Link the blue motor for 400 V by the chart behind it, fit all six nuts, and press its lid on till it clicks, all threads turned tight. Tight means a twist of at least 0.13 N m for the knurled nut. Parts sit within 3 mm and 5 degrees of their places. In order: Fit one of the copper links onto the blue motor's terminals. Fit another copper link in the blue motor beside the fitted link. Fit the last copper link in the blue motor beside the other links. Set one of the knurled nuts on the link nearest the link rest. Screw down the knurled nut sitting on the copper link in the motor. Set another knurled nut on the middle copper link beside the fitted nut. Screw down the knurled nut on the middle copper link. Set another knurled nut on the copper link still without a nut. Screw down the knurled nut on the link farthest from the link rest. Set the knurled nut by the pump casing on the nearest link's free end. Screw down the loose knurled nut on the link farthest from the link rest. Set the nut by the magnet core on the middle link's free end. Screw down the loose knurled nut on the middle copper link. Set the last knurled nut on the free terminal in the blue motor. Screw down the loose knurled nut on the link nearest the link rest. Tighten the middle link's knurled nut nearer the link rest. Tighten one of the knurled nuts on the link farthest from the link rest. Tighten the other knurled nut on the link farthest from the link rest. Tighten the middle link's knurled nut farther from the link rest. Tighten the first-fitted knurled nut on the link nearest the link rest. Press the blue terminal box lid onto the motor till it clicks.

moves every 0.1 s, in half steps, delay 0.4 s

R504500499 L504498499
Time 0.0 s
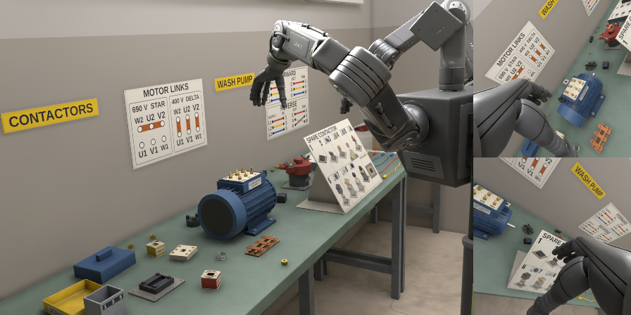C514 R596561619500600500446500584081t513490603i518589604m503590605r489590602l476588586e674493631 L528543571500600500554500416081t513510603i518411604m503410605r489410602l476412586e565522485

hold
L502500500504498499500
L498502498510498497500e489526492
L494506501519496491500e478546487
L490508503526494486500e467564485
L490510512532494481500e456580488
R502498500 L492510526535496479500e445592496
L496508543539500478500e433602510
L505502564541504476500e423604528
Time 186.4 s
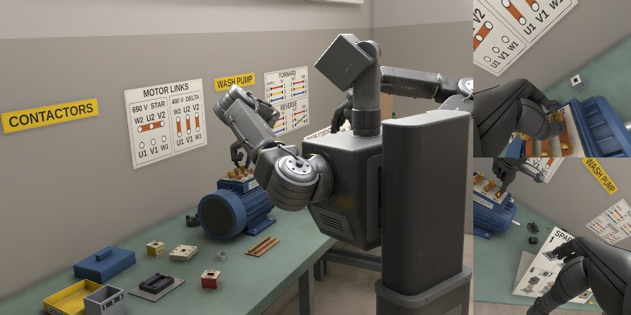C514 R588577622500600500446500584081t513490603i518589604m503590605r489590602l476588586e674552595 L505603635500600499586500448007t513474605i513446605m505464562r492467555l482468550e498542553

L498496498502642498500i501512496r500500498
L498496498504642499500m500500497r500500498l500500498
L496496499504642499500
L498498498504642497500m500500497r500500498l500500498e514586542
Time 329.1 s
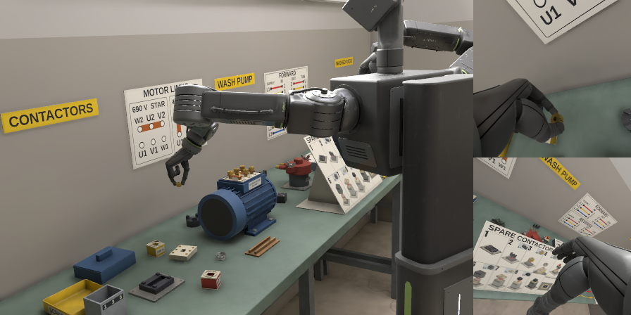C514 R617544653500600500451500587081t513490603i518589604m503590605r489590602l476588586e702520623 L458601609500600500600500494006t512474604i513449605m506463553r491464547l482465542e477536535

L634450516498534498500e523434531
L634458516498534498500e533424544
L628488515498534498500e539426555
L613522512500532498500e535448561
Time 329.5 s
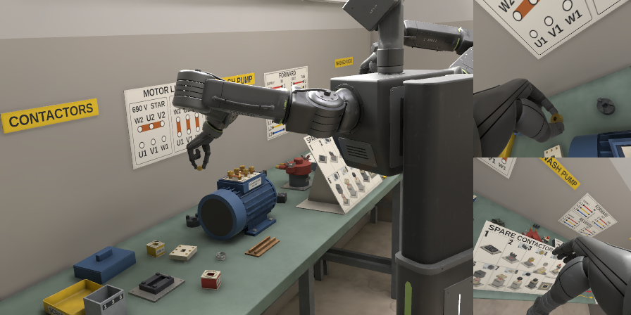C514 R617544653500600500451500587081t513490603i518589604m503590605r489590602l476588586e702519623 L476592612499600501598501478006t512474604i513449605m506463553r491464547l482465542e479526536

L578550507500526498500
L543560502500520498500
L516548500
Lt502488496
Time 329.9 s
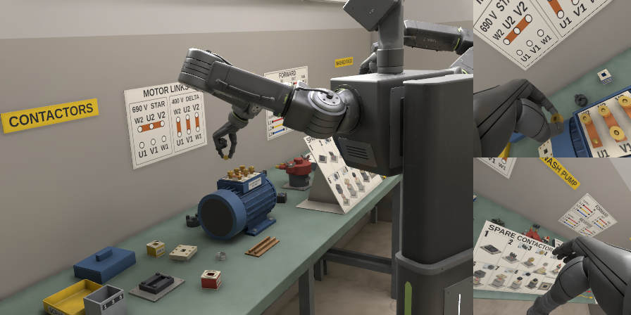C514 R617544653500600500451500587081t513490603i518589604m503590605r489590602l476588586e702519623 L497589615499600500592501460006t512474604i513449605m506463553r491464547l482465542e485515544

hold
hold
hold
hold
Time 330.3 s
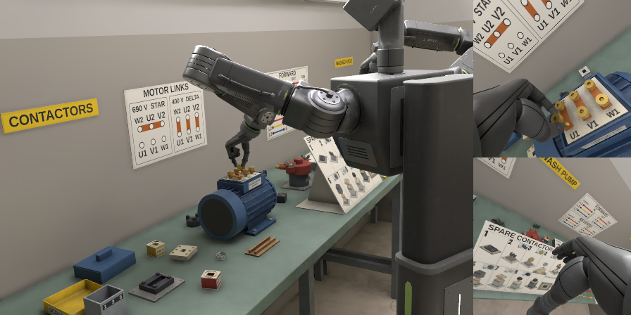C514 R617544654500600500451500587081t513490603i518589604m503590605r489590602l476588586e702519623 L502597615500600500588500452006t512474604i513449605m506463553r491464547l482465542e485517548

L498500498
L496506499
L496510499
L498512498
L500510498
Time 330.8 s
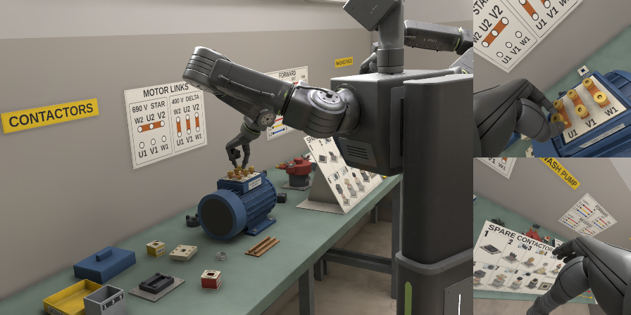C514 R617544653500600500451500587081t513490603i518589604m503590605r489590602l476588586e702520623 L502597615500600500588500452006t513474604i513449605m506463553r491464547l482465542e485517548

L500510498
L500508498
L500506498
L500506498500494500500
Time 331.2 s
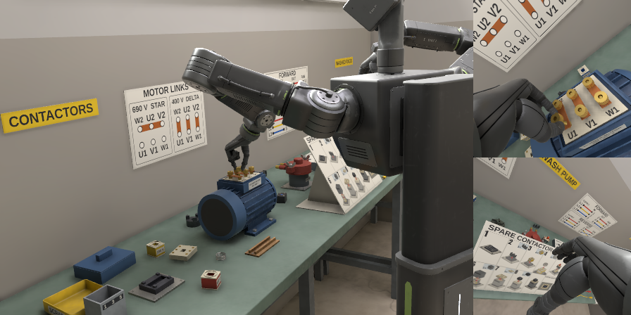C514 R617544653500600500451500587081t513490603i518589604m503590605r489590602l476588586e702519623 L502599615500600500588500452006t513474604i513449605m506463553r491464547l482465542e485518549

L501506496500480500500
L501504496500468500500e513498532
L502504498500460500500e518492540
L500504498500458502500e527482545
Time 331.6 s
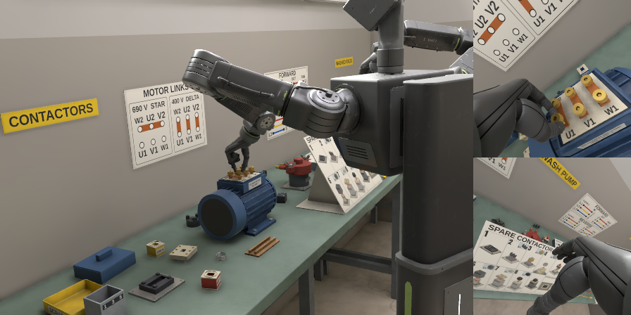C514 R617544653500600500451500587081t513490603i518589604m503590605r489590602l476588586e702519623 L501600615500600500588500453006t513474604i513449605m506463553r491464547l482465542e485519550

L500504498500458502500e531476546
L500502498500458500500e535472545
L500502498500458500500e537472545
L499502496500458500500e539472543
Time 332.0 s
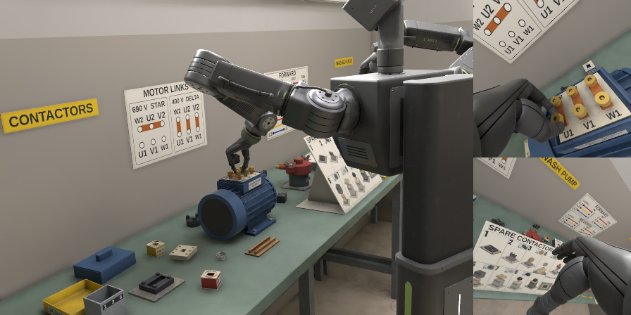C514 R617544653500600500451500587081t513490603i518589604m503590605r489590602l476588586e702519623 L502601615500600500596500471006t513474604i513449605m506463553r491464547l482465542e487518555

L499502496500456500500e541474542
L501502496500464500500
Le521488521
L499500496500490500500t505488497i502511497
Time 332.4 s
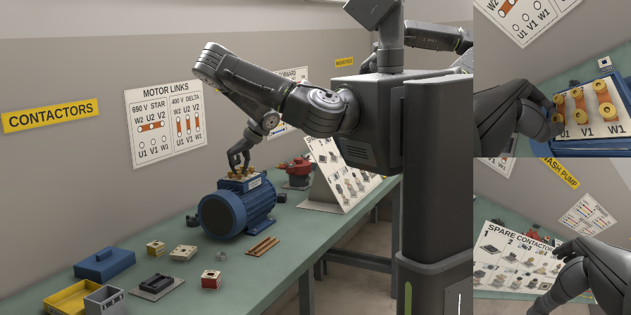C514 R617544653500600500451500587081t513490603i518589604m503590605r489590602l476588586e702520623 L502602615500600500600500494006t512475604i513450605m506463553r491464547l482465542e493513562

L499498496500502500500
hold
hold
hold
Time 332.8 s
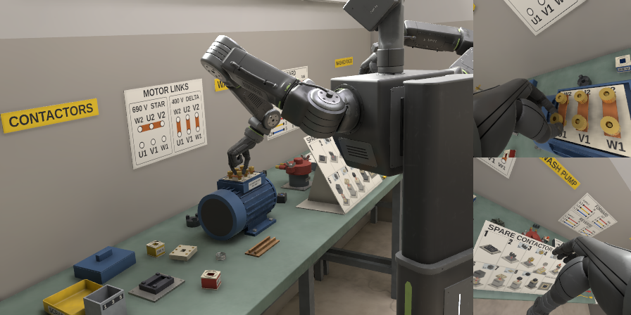C514 R618544654500600500451500587081t513490603i518589604m503590605r489590602l476588586e702520623 L502602615500600500600500510006t511474604i513450605m506463553r491464547l482465542e497510566

hold
hold
L499500496500546500500
L500502498500592500500
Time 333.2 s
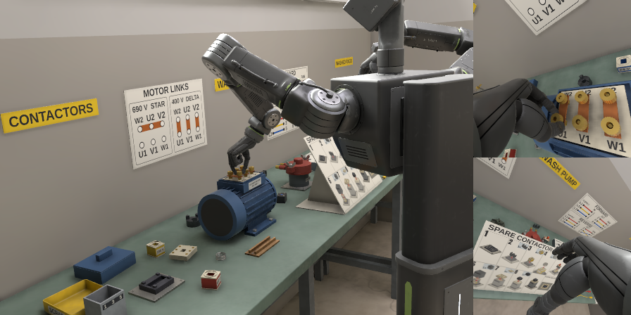C514 R617544654500600500451500587081t513490603i518589604m503590605r489590602l476588586e702520622 L502602615500600500600500508005t514474604i514450606m506463553r491464547l482465542e497510566

L502502498500628498500e428530397
L502500498500640498500e407570364
L502500498502644500500e401606339
L501500496502646502500e421618338
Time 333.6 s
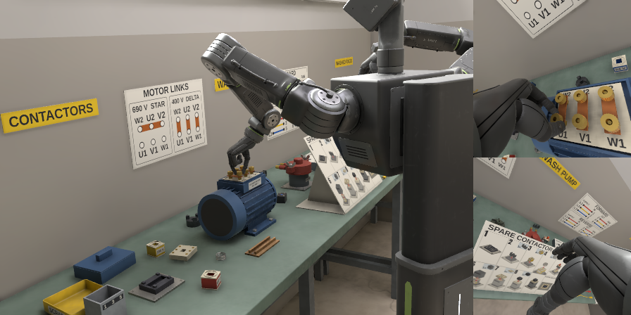C514 R618544654500600500450500587081t513490603i518589604m503590605r489590602l476588586e702520623 L501602615500600500599500489005t515474604i514450605m506463553r491464547l482465542e495510563

L499500496504644501500t500490497i501512495e446614352
L499500494502642502500e468594383
L497498496504634499500
L495498497504626499500e494538462
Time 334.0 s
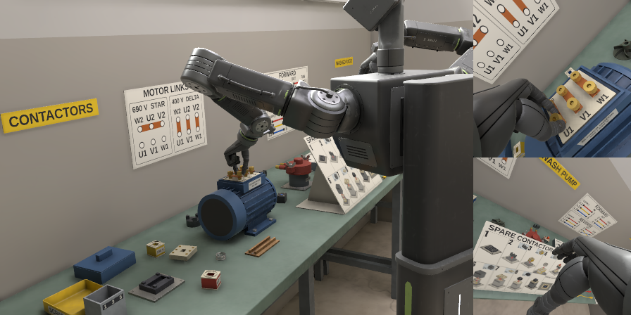C514 R617544653500600500450500587081t513490603i518589604m503590605r489590602l476588586e702520623 L502602615501600498553498415005t516473604i514449606m506463553r491464547l482465542e481522540

L496498499506622499500e494546487
L496498499506624497500t498492497i502513496
L498498498504630497500
L498498498503638495500
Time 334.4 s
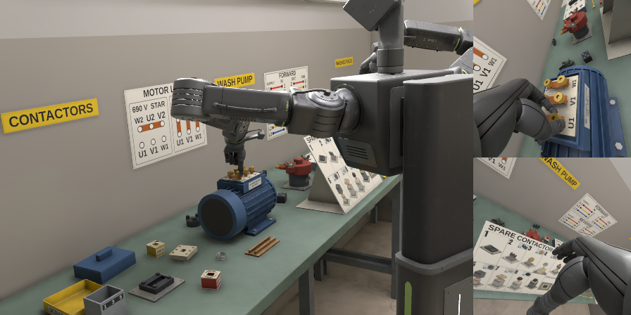C514 R618544653500600500451500587081t513490603i518589604m503590605r489590602l476588586e702520622 L502602615499600497489497401004t516472604i513448605m506463553r491464547l482465542e477534526

L500498500503644495500
L500498500501648496500e512522609
L500498500501634496500e520500610
L500498500501592496500t496492497i502514495
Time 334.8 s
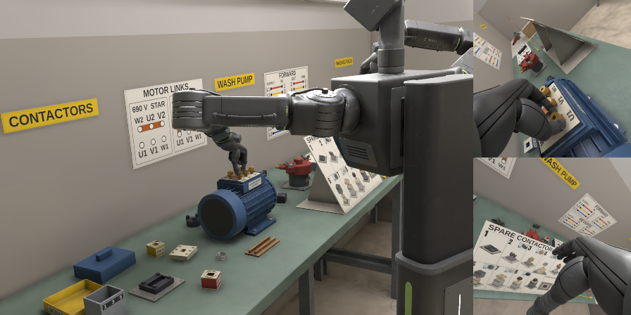C514 R618544653500600500451500587081t513490603i518589604m503590605r489590602l476588586e702520623 L502602615498600498427497432004t516472603i513448605m506463553r491464547l482465542e476541530

L500496500500548498500
L500496500500518500500
hold
hold
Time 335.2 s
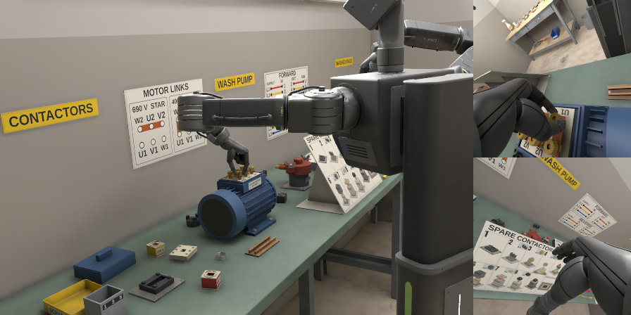C514 R617544653500600500450500587081t513490603i518589604m503590605r489590602l476588586e702519623 L502602615500600500400500502005t516473604i513449605m506463553r491464547l482465542e478542545

Li502511496
L498498502500494500500t499496499i501505499e500492502
L498498502500456500500t500501500i500499500e493486469
L496498501502410500500t500501500
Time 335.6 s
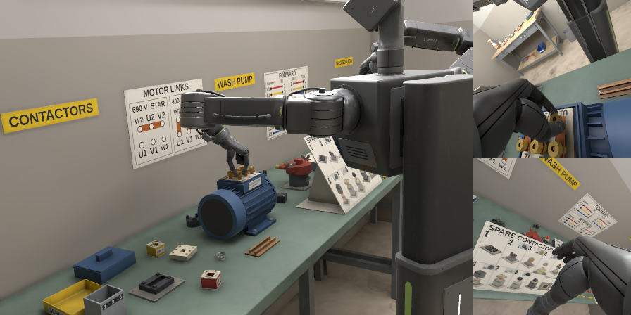C514 R617544653500600500450500587081t513490603i518589604m503590605r489590602l476588586e702520622 L502602614500600500400500507005t515474604i513450605m506463553r491464547l482465542e479542547

L498498500502376500500t500502500i500499500e484486403
L498498498502360500500t500502500i500499500
L497498496502360500500e495474412
L499496496504364499500t499500500i500500499
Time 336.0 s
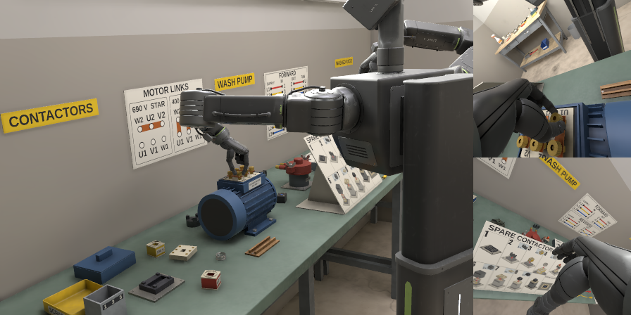C514 R617544653500600500451500587081t513490603i518589604m503590605r489590602l476588586e702519623 L502602615499600500401499488008t515475604i513447606m506463553r491464547l482465542e478540544

L502496498504372497500t500499500e502474447
L506494499506380497500e500500462
L506496499506380497500i499503499e499528480
L504496499506372499500
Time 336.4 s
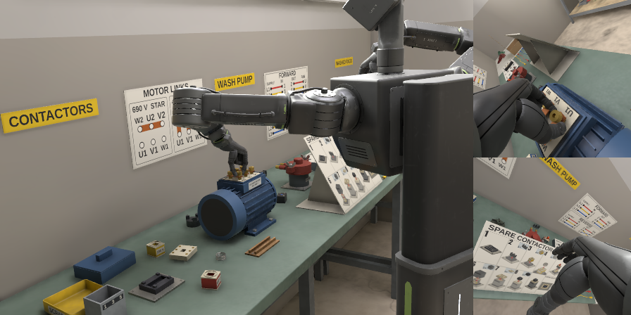C514 R617544653500600500451500587081t513490603i518589604m503590605r489590602l476588586e702519623 L501603614498600498445497416011t515476604i513444606m506463553r491464547l482465542e477537529

L498494500506362501500i500504499
L498492502506356501500
L498494502504352501500i500505499e508476608
L502496502504354501500e529428643
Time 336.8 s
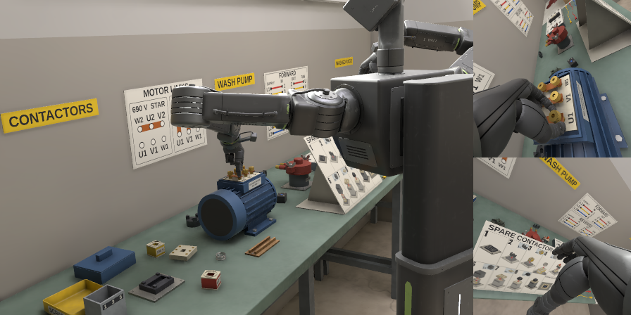C514 R617544653500600500451500587081t513490603i518589604m503590605r489590602l476588586e702520622 L502603614500600497501497400010t515475604i512444605m506463553r491464547l482465542e477538524

L504496501500354502500e564372670
L500496498499354504500e594352672
L495494495499364506500e605372648
L495492493499404506500i500504499
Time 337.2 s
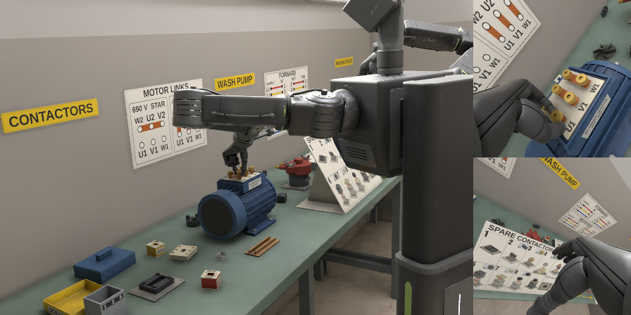C514 R617544653500600500451500587081t513490603i518589604m503590605r489590602l476588586e702519623 L502603615502600500574498432009t515475604i513446605m506463553r491464547l482465542e478536538

L497492494
hold
hold
Li500503500
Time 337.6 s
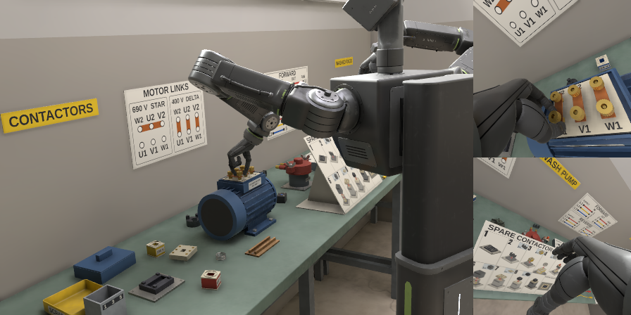C514 R618544654500600500451500587081t513490603i518589604m503590605r489590602l476588586e702519623 L502603615501600501600499499009t515475604i513446605m506463553r491464547l482465542e491516562

Lt498502501i500500501m500501504r500501504l500502503
Lt498497500i500503500m500501509r500502508l501503507e509492507
L500496500i501504499m500500506r500501505l501502505
Lt500495499i501505498m500499501r500500501l501500501e516482510
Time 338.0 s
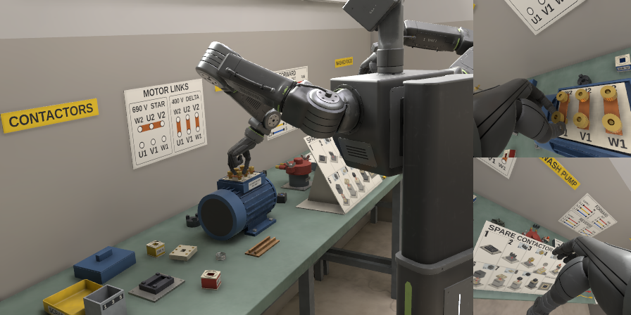C514 R617544653500600500450500587081t513490603i518589604m503590605r489590602l476588586e702520622 L502602615500600500600500508009t515476604i513447605m506463553r491464547l482465542e493515564

L500496500500504500500t500497499i501503499m500500498
L500498498500534500500t500495499i500505499m500500497r500500498e504480487
L500498498500578500500r500499498l500499499e477492451
L499498496500616500500t501495499l500499499e441520406
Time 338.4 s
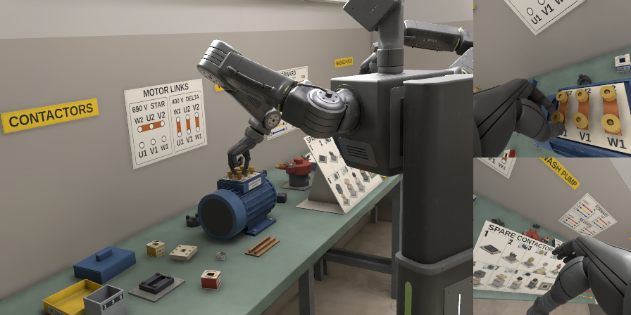C514 R617544653500600500451500587081t513490603i518589604m503590605r489590602l476588586e702520622 L502602615500600500600500507007t513475604i513447605m506463559r491466552l482467547e494513564

L501498496500636500500t501494499i501505499m500500499l500499499e414564369
L501500496502644500500t500493498i501507498m500499498r500500499l500500498e408598342
L499498496502646500500t500492498i502509497r500500498l500500498e423616338
L497498496502644502500t500492498i502511497m500500498e447612350
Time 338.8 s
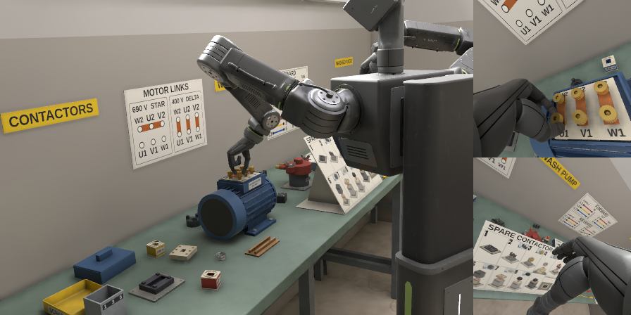C514 R618544654500600500450500587081t513490603i518589604m503590605r489590602l476588586e702520623 L502602615500600499594499465006t514474604i513448605m506463557r491465550l482466546e492512558

L497498496502642502500t500491497i502512496m500500498r500499498l500499499e470594381
L497498496504636501500t500490497l500499499
L498498498504628499500e494536456
L496498501506622497500t500491497
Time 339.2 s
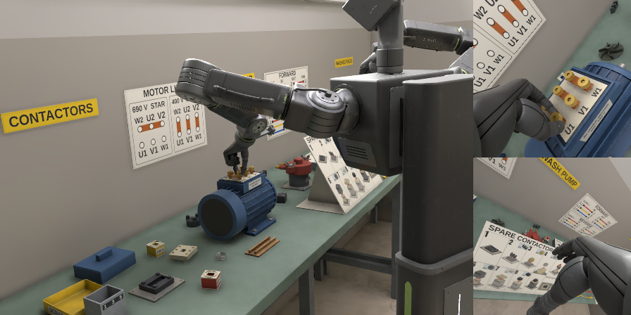C514 R617544653500600500450500587081t513490603i518589604m503590605r489590602l476588586e702520623 L502602615501600498547498412005t514473604i513447605m506462555r492465548l482466544e479528534

L496498501504622497500
L498496500504628497500
L500496500503634495500
L502496500501642496500e505522588
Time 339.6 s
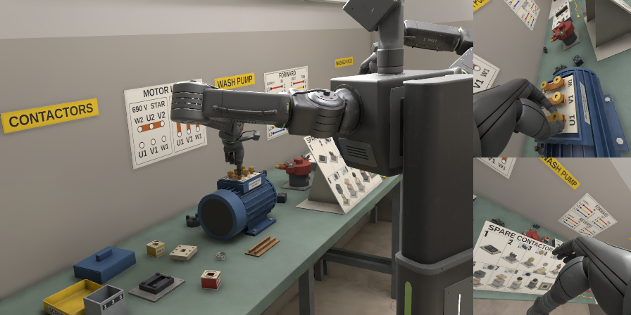C514 R618544653500600500451500587081t513490603i518589604m503590605r489590602l476588586e702520622 L502602615498600498467498406005t514472604i513447605m506462553r492464547l481465543e477536525

L502496500501646494500t498492498
L502496500499642496500e520508620
L502496500499606496500
hold
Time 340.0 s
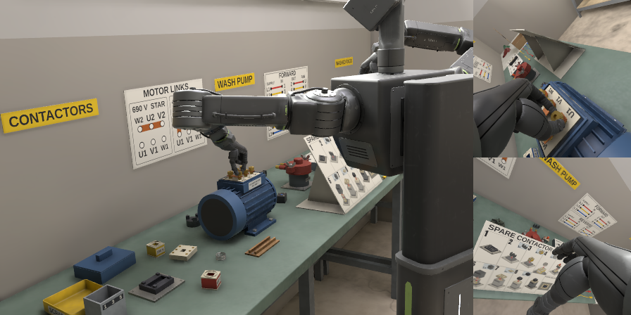C514 R618544653500600500451500587081t513490603i518589604m503590605r489590602l476588586e702520623 L501602615498600499417498445005t515471604i513447605m506462553r492464547l481465543e477540533

L502498498500524498500
hold
hold
L502498500
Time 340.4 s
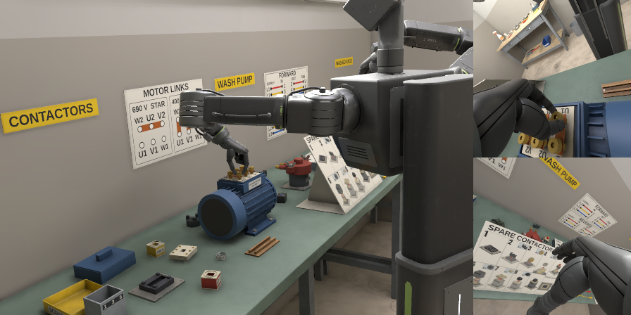C514 R617544654500600500450500587081t513490603i518589604m503590605r489590602l476588586e702519623 L502602615499600501400499506005t515472604i513447605m506462553r492464547l481465543e479541547

Lt499495498i501507498
Lt500499500i500501500
L502498498500480500500t500501500i500499500e498490488
L500498498500438500500t500501500i500498500
L500498498500396500500t499502500i500498500
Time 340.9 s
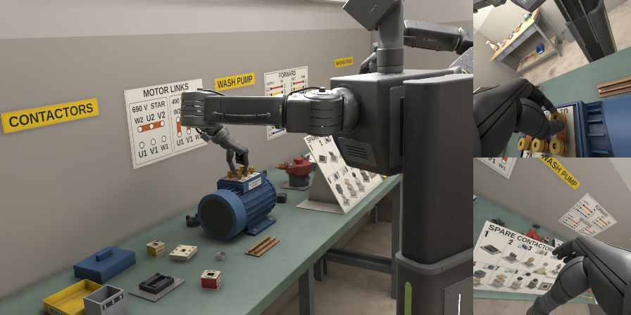C514 R617544653500600500451500587081t513490603i518589604m503590605r489590602l476588586e702519623 L502602615500600501400500509006t515473604i513447605m506462553r492464547l481465543e479541548

L499498496500368500500t500502500i500497500e483488401
L499498496502360498500t500502500
L501498496502362498500t500502500i500499500m500501502r500500501l500500501e496472418
L502498498504368497500t499502500m500500505r500501504l501502504
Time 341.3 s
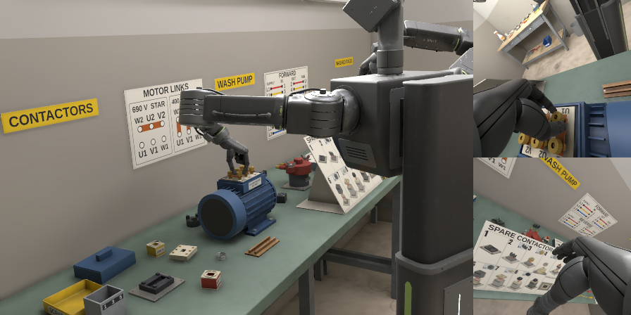C514 R617544654500600500450500587081t513490603i518589604m503590605r489590602l476588586e702520622 L502602615499600500404499473009t515475604i513445605m506462553r492464547l481465543e478540542

L506498499504376497500m500501506r500501503e503480455
L508496499504382497500t499501500r500500503e499512466
L506496499504378499500t499501500m499501503r500500502l500501503e498528488
L500496500504368499500t499501500m499500502
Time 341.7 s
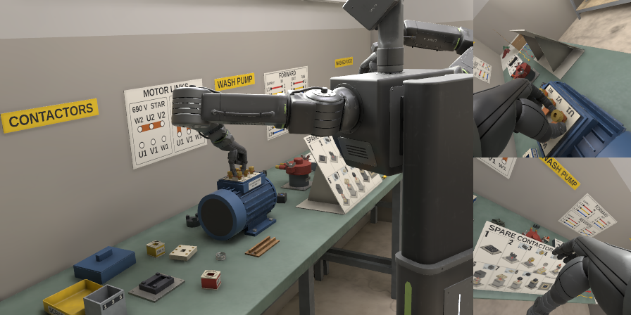C514 R617544653500600500451500587081t513490603i518589604m503590605r489590602l476588586e702519623 L501602615498600498443498418011t514477604i513443605m506463555r492464549l482465544e477536528

L498496502506358501500r500500502
L498494502506352501500m500500502l500500501e505492590
L501494504505352503500m500500502e514464621
L503496504502352502500r500501501e541410654
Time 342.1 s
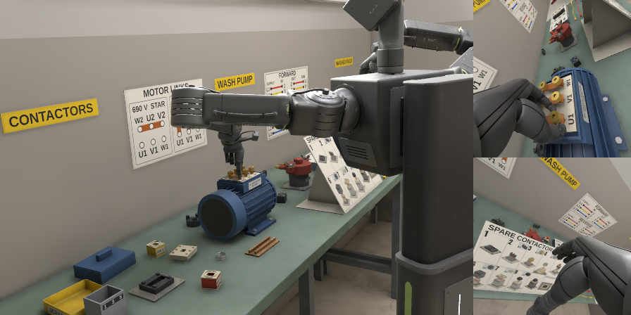C514 R617544653500600500451500587081t513490603i518589604m503590605r489590602l476588586e702520622 L502603614500600497517497402012t513478604i513443605m505464560r492465552l482467549e476538524

L502498500501354504500m500499501l501500501e576368673
L497496496499352504500e604358669
L493492495499380506500r500500501e596390627
L493490495499422506500r500500501e566438577
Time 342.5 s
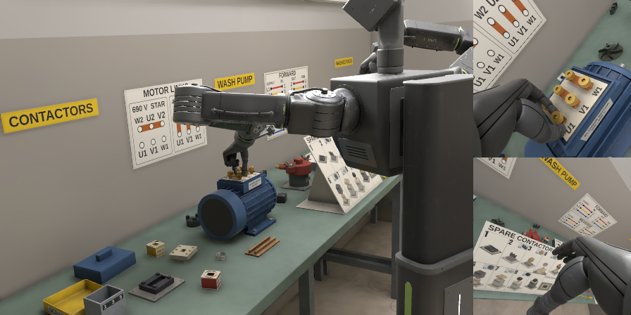C514 R617544653500600500451500587081t513490603i518589604m503590605r489590602l476588586e702519623 L502602615502600500578498437013t513478604i513443605m505464562r492465554l482467549e478534541

hold
Lr500501501
hold
hold
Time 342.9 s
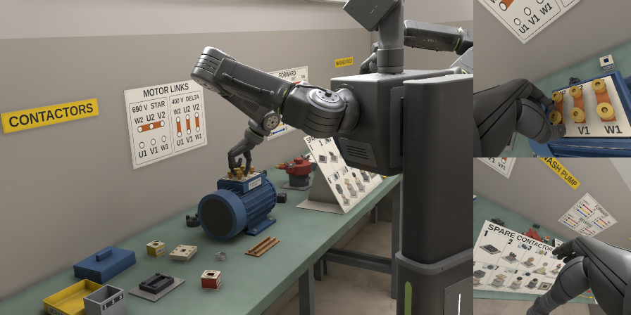C514 R618544654500600500451500587081t513490603i518589604m503590605r489590602l476588586e702519623 L502602615500600501600500504013t513478604i513443605m505463562r492466555l482467550e492515562

L500500500t500497500i500504500
Lt499495500i500505500e509492507
L502500498500502500500i500505500e513486508
L500500498500510500500t500496500i501506500e513480504
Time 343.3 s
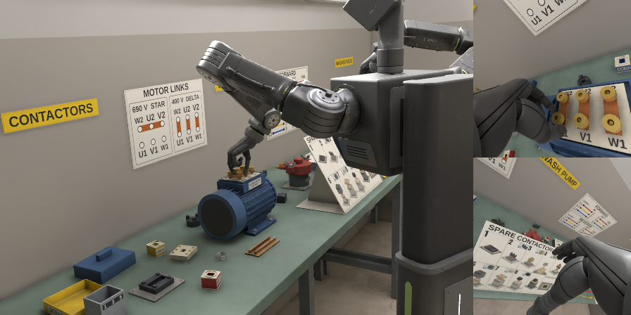C514 R617544653500600500450500587081t513490603i518589604m503590605r489590602l476588586e702519622 L502602615500600500600500507013t513478604i513443605m505463562r492466556l482467550e494514564

L499498496500548500500t500499500i500502500e494486477
L499500496500590500500t501495499i501506498m500500499r500500499e464500437
L501500496500624500500t501490497i501510496m500500497r500500498l500500498e430536393
L501500496500640500500t501487496i502513495r500500497e410576358
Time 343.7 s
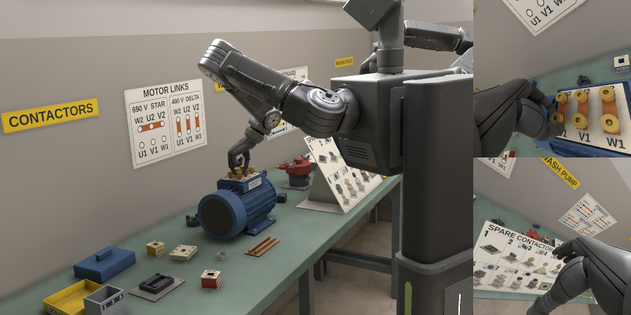C514 R617544653500600500451500587081t513490603i518589604m503590605r489590602l476588586e702520622 L502602615500600500600500505007t512474605i513447606m505463563r492466556l482467550e495512565

L501498496500644500500t500488496m500500497e411606337
L499498496502646500500i502514495m500500497r500500498l501500498e431616338
L497498496502644502500r500500498e457606361
L497498496504642501500m500500497r500500498l501500498e478582396
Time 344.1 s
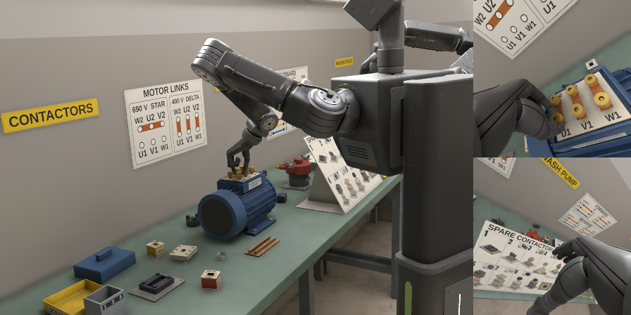C514 R618544654500600500450500587081t513490603i518589604m503590605r489590602l476588586e702520623 L502602615500600499586499449005t513473604i513448605m505463560r492466554l482467549e486516551

L498498498504634499500r500500498l500500498
L496498499504624499500e496534470
L496496501504620499500m500500498r500500498l500500498e495540497
L496496501504626497500
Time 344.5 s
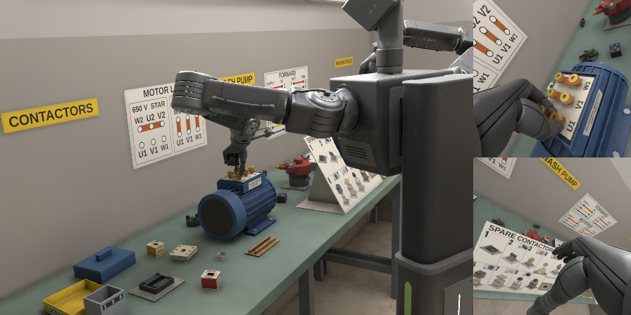C514 R617544653500600500451500587081t513490603i518589604m503590605r489590602l476588586e702520622 L502602615500600498522498402005t513472604i513447605m505463557r492467552l483467547e477532528

L498496500503634495500
L500496500501642494500t499490497m500499498r500499499l500499499
L502496500501646494500e507522602
L502498500501646496500e516508619
